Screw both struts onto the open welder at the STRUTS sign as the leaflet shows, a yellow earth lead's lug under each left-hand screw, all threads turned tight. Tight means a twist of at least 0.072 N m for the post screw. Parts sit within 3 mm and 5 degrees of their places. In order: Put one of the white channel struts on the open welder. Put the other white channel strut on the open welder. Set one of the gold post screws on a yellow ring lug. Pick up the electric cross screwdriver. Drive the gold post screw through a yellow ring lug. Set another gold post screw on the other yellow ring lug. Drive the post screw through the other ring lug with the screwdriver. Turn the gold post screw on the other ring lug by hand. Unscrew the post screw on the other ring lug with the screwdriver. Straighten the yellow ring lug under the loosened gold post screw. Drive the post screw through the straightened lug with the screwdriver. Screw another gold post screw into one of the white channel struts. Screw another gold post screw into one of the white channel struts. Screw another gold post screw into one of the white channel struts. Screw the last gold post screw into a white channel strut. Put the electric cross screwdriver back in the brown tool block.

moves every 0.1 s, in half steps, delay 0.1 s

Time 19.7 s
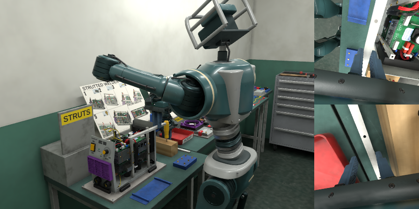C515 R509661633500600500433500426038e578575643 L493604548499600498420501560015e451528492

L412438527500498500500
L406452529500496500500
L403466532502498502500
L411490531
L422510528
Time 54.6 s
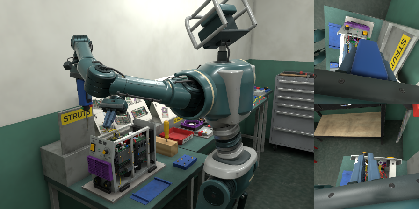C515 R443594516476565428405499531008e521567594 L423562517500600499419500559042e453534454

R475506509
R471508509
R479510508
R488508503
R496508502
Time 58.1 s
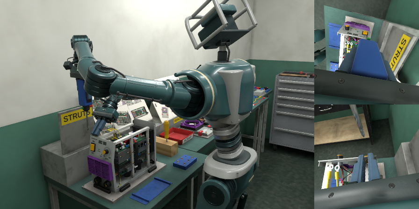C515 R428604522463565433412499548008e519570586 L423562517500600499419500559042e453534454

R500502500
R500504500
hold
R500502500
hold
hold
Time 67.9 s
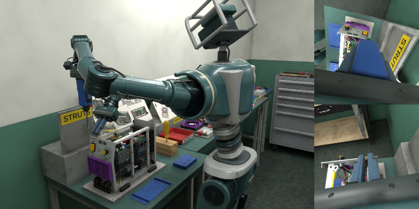C515 R429602521462565434413499550007e519569588 L423562517500600499419500559042e453534454

hold
R500500500
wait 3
R498502502
R496502502
hold
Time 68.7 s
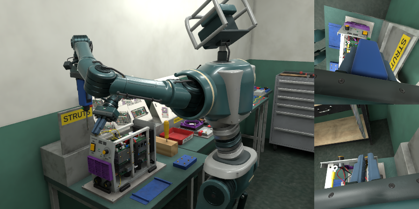C515 R429603522462565434413499550007e519569588 L423562517500600499419500559042e453534454

hold
R500500500
hold
hold
R498500500502510498500
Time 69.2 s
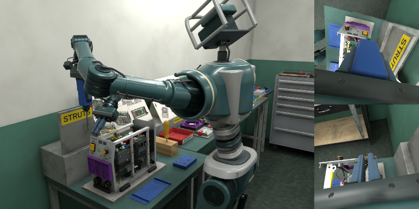C515 R428603522462565434413499550007e519569587 L423562517500600499419500559042e453534454

R498500500504520496500
R498502500505522493500
R498502498507520491500
R498502498507514491500
R500504498505508491500
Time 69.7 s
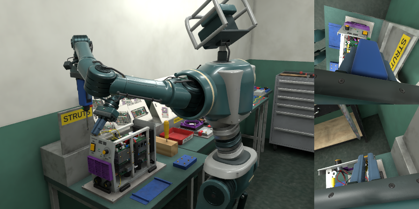C515 R428603522456570444422501563007e519566589 L423562517500600499419500559042e453534454

R500504500503504494500
hold
R500502500502500500500
hold
hold
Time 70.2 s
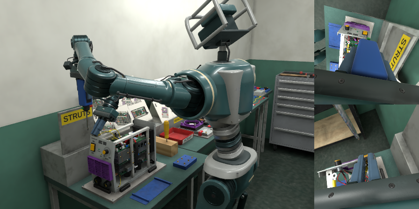C515 R428604522457573447424502565007e518564587 L423562517500600499419500559042e453534454

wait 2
R498502498
R498502498498498500500
R500502500498496502500
R502502500498496504500
R502504500496494504500
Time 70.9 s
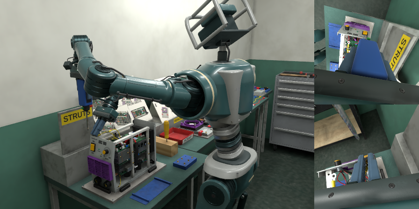C515 R427604522457573446423502564007e518565586 L423562517500600499419500559042e453534454

R500502500496492504500
R500502500496492504500
hold
R500502500
hold
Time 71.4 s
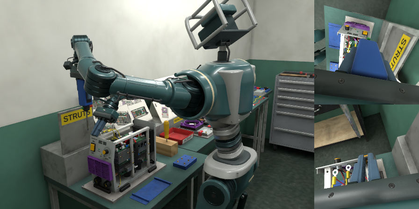C515 R428605522458570442419501559007e519567587 L423562517500600499419500559042e453534454

hold
hold
R500496500
R500494500
R500490500
R500486500
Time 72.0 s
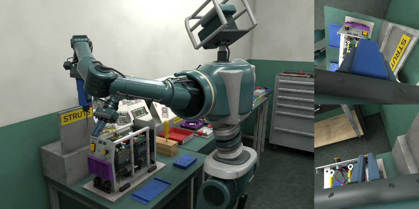C515 R428605522458570442419501559007e519567588 L422562517500600499419500559042e453534454

R500476500
R500480500
R500474500
R502470500500498500500
R506476497
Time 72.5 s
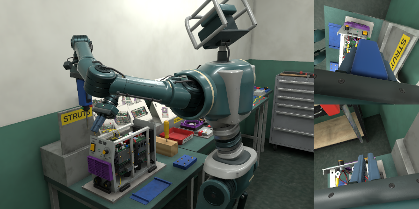C515 R428599522458570442419501559007e518565588 L422562517500600499419500559042e453534454

R510486495498496502500
R519490492496492504500
R527492489494488505500
R529494489496488504500
R529496487496488504500
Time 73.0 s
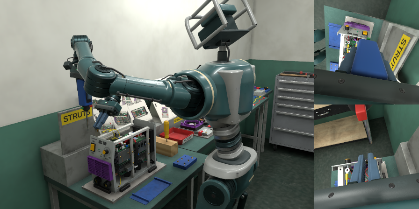C515 R432596520460567437416500554007e519564592 L423562517500600499419500559042e453534454

R521502490496492504500
R512506495498496502500
hold
hold
hold
R500504498
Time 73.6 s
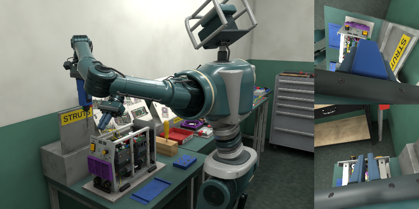C515 R436596518462565434413499550007e521567595 L423562517500600499419500559042e453534454

R500508498
R500512498
R500512500
R500510500
R500508502
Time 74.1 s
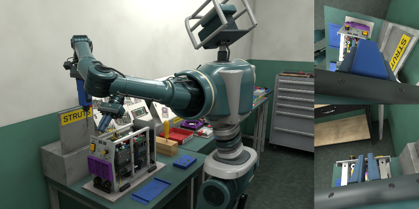C515 R436598518462565434413499550007e521568595 L423562517500600499419500559042e453534454

R498506502
R494504505
R488502505
R487504507
R485506508498502502500
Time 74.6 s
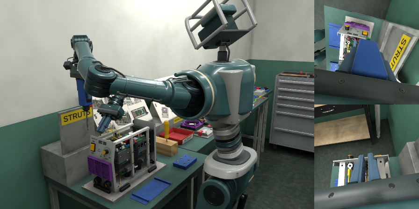C515 R434600519462565434413499550007e520568594 L423562517500600499419500559042e453534454

R485506508498504504500
R485506508497508506500
R485508508495508507500
R485508508495508509500
R485506508495508509500
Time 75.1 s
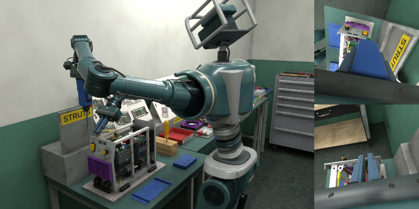C515 R430602521457562434415497553007e521570593 L423562517500600499419500559042e453534454

R485504508493510509500
R487504507493510509500
R488502505495508509500
R490502505497506506500
R492502503496506502500
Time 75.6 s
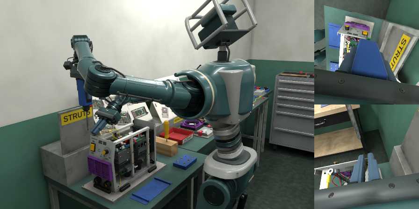C515 R427603522447555435420494560007e522574595 L423562517500600499419500559042e453534454

hold
hold
hold
R502500498504496498500
R506500495507492493500
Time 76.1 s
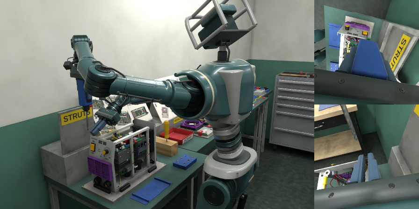C515 R426603523445553435422495562007e522574595 L423562517500600499419500559042e453534454

R507500493507488491500
R508500495507484489500
R506502497507486489500
R506500495507488491500
R506502495505492493500
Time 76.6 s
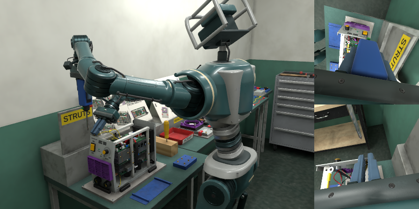C515 R427603522457561434415497553007e520571590 L423562517500600499419500559042e453534454

R504500498504496496500
hold
hold
hold
hold
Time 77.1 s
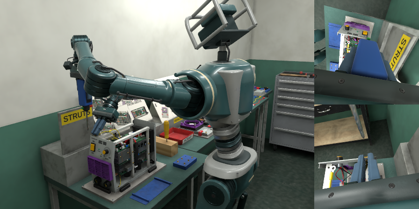C515 R428603521461565434413499550007e519569587 L423562517500600499419500559042e453534454

R500502502
R500504502
R500504500
R500504500
hold
R500502500
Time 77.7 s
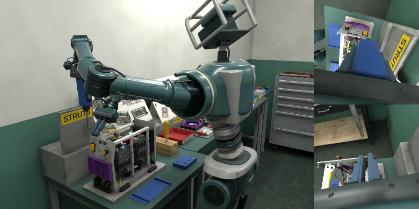C515 R428604522461565434413499550007e519570587 L423562517500600499419500559042e453534454

hold
hold
R500502500
hold
R500502500
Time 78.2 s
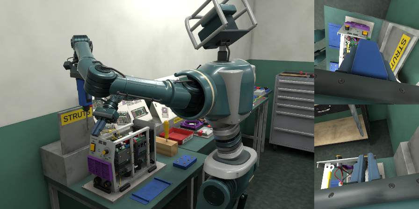C515 R428604522461565434413499550007e519570587 L423562517500600499419500559042e453534454

R500502500
hold
hold
hold
hold
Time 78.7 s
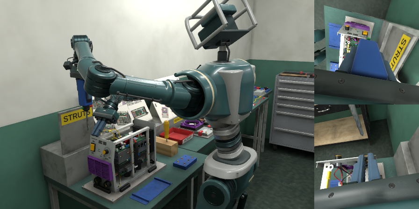C515 R428605522461565434413499550007e519570587 L423562517500600499419500559042e453534454

R500496500
R500494500
R500490500
R500486500500500500500
R500476500
R502474500
R500468500
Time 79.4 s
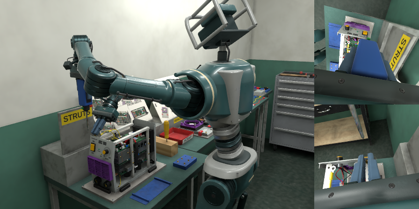C515 R428602522461565434413499550007e519569587 L423562517500600499419500559042e453533454

R500462500
R506468497
R512478495
R525486488500504500500
R542488478500506500500
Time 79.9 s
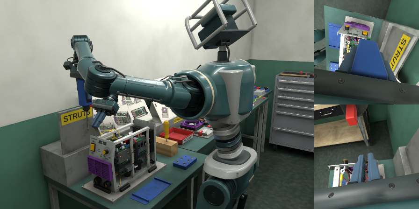C515 R429595521461565435413499550007e519565589 L423562517500600499419500559042e453534454

R559492468500508500500
R569492463500510500500
R565494463500510500500
R553496471500506498500
R536502480
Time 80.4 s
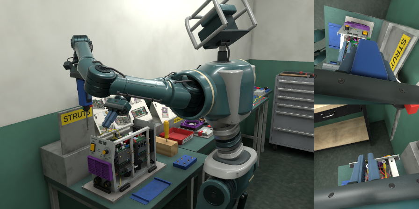C515 R444593514456565438418498557007e522562601 L423562517500600499419500559042e453534454

R519504490
R508504497500502500500
R502502498
hold
hold
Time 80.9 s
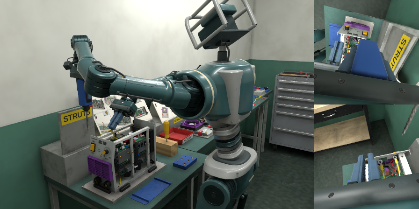C515 R449593511455565439419499558007e522561602 L423562517500600499419500559042e453534454

L508498495
L517498488
L530498477e511500471
L543498468e516502460
L554498458
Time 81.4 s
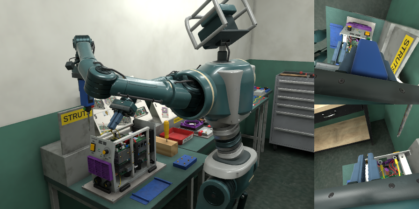C515 R449593511455565439419499558007e522561602 L426562515500600499419500559042e454534451

L562496454
L558496458
L549498465
L536498474
L523498484
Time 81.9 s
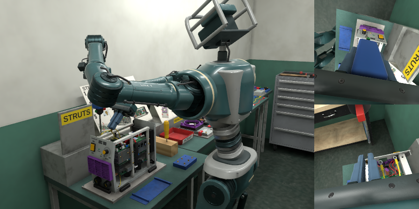C515 R449593511455565439419499558007e522561602 L440562504499600500419500559042e459537439

L511498491
hold
hold
hold
R495500507
R485500512
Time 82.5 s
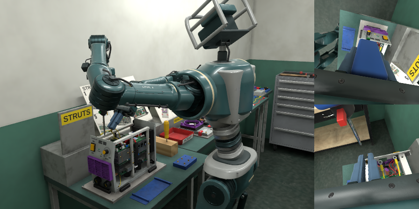C515 R449593511455565439419499558007e522561602 L443562502500600500419500559042e461539436

R477502516
R475504516
R481506514
R489506509
R496506504
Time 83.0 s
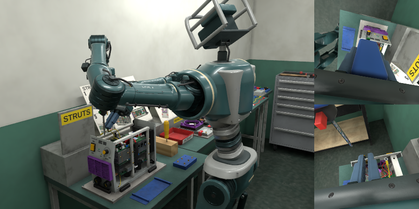C515 R444594514455565439419499558007e522562601 L443562502500600500419500559042e461539436

R500506500
R500508500
R500510500
R500510500
R502512500
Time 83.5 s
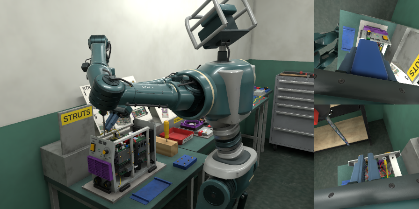C515 R443596515455565439419499558007e522563601 L443562502500600500419500559042e461539436

R502518500
R502522500
R500524498
R500524498
hold
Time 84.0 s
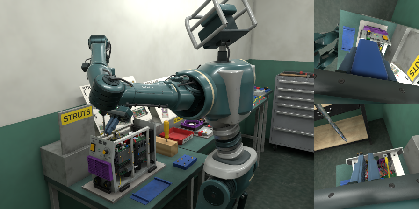C515 R443601515455565439419499558007e523566601 L443562502500600500419500559042e461539436

R500504500
R500500500
hold
R502500498
R505500493500496500500
R509502489500494500500
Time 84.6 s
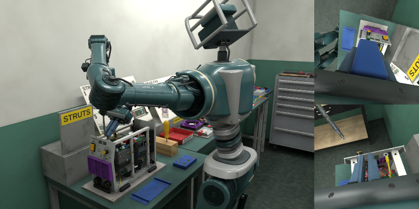C515 R443603514455565439419499558007e523567600 L443562502500600500419500559042e461539436

R514502483500490500500
R518502476500488500500
R518502476498488500500
R514504481498492500500
R511504487500496500500
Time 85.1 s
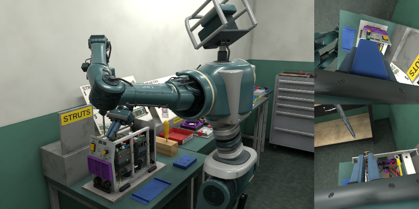C515 R447603510461565435414499551007e522568599 L443562502500600500419500559042e461539436

R509502489
R507500491
R505500493
R504502496
hold
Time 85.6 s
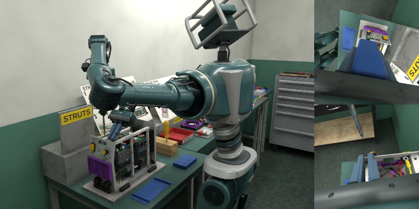C515 R449604507462565434413499550007e522569598 L443562502500600500419500559042e461539436

R500502500
R500504500
R500506500
R500506500
hold
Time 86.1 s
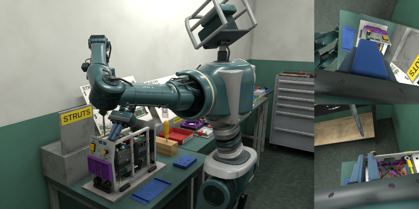C515 R449605507462565434413499550007e522569598 L443562502500600500419500559042e461539436

hold
hold
hold
hold
R500500500
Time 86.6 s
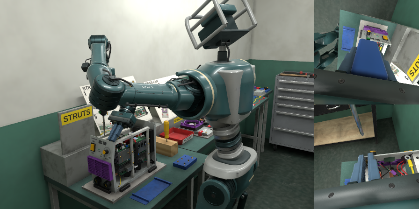C515 R449605507462565434413499550007e522569598 L443562502500600500419500559042e461539436

R500502500
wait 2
R500504500
R500504500500502500500
R500504500500512500500
R498504500502522500500
R498504500502526498500
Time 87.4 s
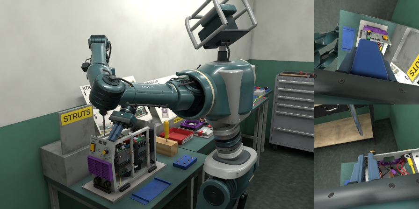C515 R449606507458565436416499554007e522569598 L443562502500600500419500559042e461539436

R500504502500526498500
R500504500500518500500
R500502500
R500500500500502498500
R500496500
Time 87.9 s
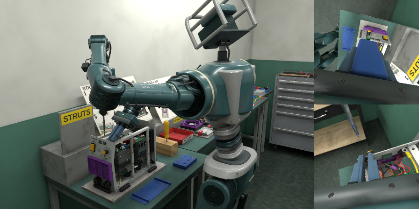C515 R449606507449565444425499566007e522566599 L443562502500600500419500559042e461539436

hold
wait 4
R500498500
R500500500500498502510
R500500500500498502505
hold
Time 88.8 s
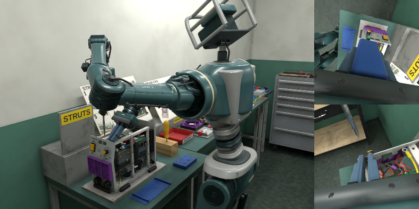C515 R449606507449565444425499566008e522566599 L443562502500600500419500559042e461538436

hold
R502500500
R502492502
R502486504500498500500
R502486504500494500500
R502492504500490500500
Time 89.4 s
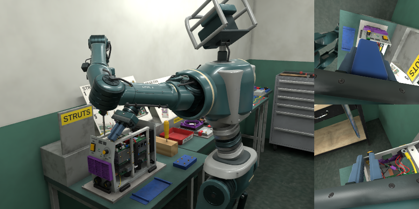C515 R449604507449565443425499566012e522565599 L443562502500600500419500559042e461539436

R500496504500484500500
R502500504500478500509
R503500506500470500500
R503500506500464498500
R503500506500462500500
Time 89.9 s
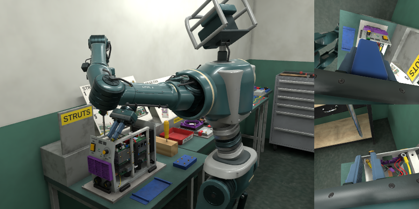C515 R449603509460565436415499552021e522566600 L443562502500600500419500559042e461539436

R505500506500462500500
R505500506498466500500
R504498504498472500500
R502500504500482502500
R502500504500488502500
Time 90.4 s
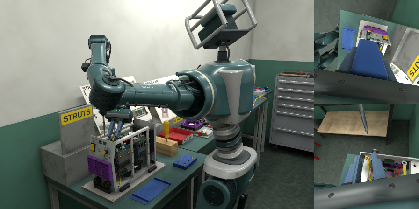C515 R450602510482565426403500523021e522571595 L443562502500600500419500559042e461539436

R500506504500494500500
R498510502
R500510500
hold
hold
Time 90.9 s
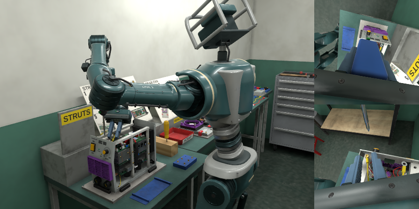C515 R450604510486565425402499518021e521572593 L443562502500600500419500559042e461539436

hold
R500500500500500500485
hold
hold
hold
hold
